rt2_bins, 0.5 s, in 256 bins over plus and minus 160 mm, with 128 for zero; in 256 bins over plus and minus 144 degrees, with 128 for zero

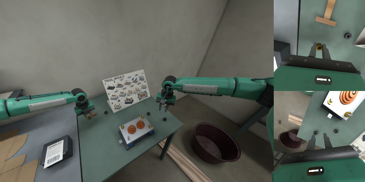R 572 -185 166, 0 0 -100, 34 94 0, 29. L 578 347 83, 1 0 -100, 58 -82 0, 20. Base. Camera 143 0 639, 81 -1 -59, -1 -100 0

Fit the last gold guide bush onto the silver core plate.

0 127 56 122 128 128 128 188 45 69 150 128 128 107 255 128 128 128
